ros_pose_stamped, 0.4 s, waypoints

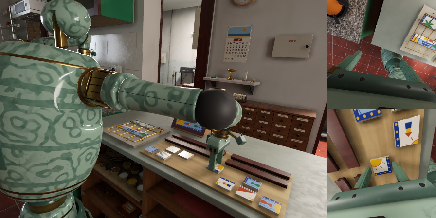R 385 -510 32, 0 1 -100, -99 12 0, 59. L 400 304 294, 0 0 -100, 0 -100 0, 110. Base. Camera -278 -662 413, 82 50 -26, 53 -84 6
right_pose: {position: {x: 0.3847, y: -0.5104, z: 0.0319}, orientation: {x: -0.663, y: 0.749, z: 0.002, w: 0.002}}
right_gripper: {position: 0.0591}
left_pose: {position: {x: 0.4002, y: 0.3037, z: 0.2943}, orientation: {x: 1.000, y: 0.001, z: 0.000, w: 0.000}}
left_gripper: {position: 0.1100}
base: {forward: 0.0000, left: 0.0000, turn_left: 0.000}

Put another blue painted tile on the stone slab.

right_pose: {position: {x: 0.3850, y: -0.5100, z: 0.0258}, orientation: {x: -0.663, y: 0.749, z: -0.001, w: 0.001}}
left_pose: {position: {x: 0.4001, y: 0.3040, z: 0.2943}, orientation: {x: 1.000, y: 0.001, z: 0.000, w: 0.000}}
